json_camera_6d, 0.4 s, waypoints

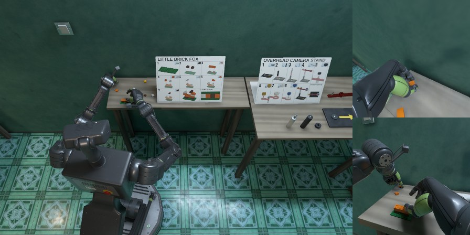R -313 -138 1622, -66 3 75, 7 -99 10, 14, tips 16 27 124, 15 68 125, 6 44 74, -9 40 66, -21 39 60. L -418 -253 1732, 33 15 93, 75 55 -36, 5, tips 16 -31 125, 16 -59 126, 7 -43 74, -10 -40 66, -21 -39 60. Base. Camera 2108, 0 -55 -84
{"right": {"position": [-0.313, -0.138, 1.622], "rotation": [-0.745, -0.116, -0.657, 0.070, -0.993, 0.096], "gripper": 0.014, "thumb": [0.016, 0.027, 0.124], "index": [0.015, 0.068, 0.125], "middle": [0.006, 0.044, 0.074], "ring": [-0.009, 0.040, 0.066], "little": [-0.021, 0.039, 0.060]}, "left": {"position": [-0.418, -0.253, 1.732], "rotation": [0.570, -0.819, -0.070, 0.751, 0.553, -0.360], "gripper": 0.005, "thumb": [0.016, -0.031, 0.125], "index": [0.016, -0.059, 0.126], "middle": [0.007, -0.043, 0.074], "ring": [-0.010, -0.040, 0.066], "little": [-0.021, -0.039, 0.060]}, "base": [0.000, 0.000, 0.000]}

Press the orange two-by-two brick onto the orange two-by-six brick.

{"right": {"position": [-0.313, -0.137, 1.625], "rotation": [-0.747, -0.116, -0.655, 0.068, -0.993, 0.098], "gripper": 0.020, "thumb": [0.011, 0.021, 0.125], "index": [0.015, 0.068, 0.125], "middle": [0.006, 0.044, 0.074], "ring": [-0.009, 0.041, 0.066], "little": [-0.021, 0.039, 0.060]}, "left": {"position": [-0.418, -0.253, 1.731], "rotation": [0.594, -0.801, -0.081, 0.728, 0.577, -0.370], "gripper": 0.000, "thumb": [0.016, -0.048, 0.120], "index": [0.018, -0.045, 0.120], "middle": [0.007, -0.043, 0.071], "ring": [-0.010, -0.040, 0.063], "little": [-0.021, -0.039, 0.057]}, "base": [0.000, 0.000, 0.000]}
